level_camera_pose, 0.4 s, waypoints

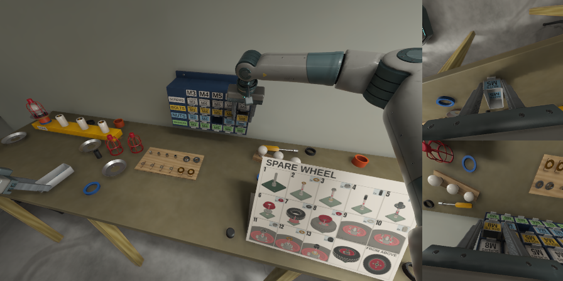R 137 400 626, 8 94 34, -98 0 21, 60. L -701 594 410, 20 87 46, -92 0 39, 51. Base. Head -5 40. Camera 618, 0 65 76, 100 0 0
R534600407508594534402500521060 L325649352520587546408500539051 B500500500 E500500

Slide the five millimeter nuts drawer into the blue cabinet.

R530599401507594534403499522060 L335633354520587546408500539040
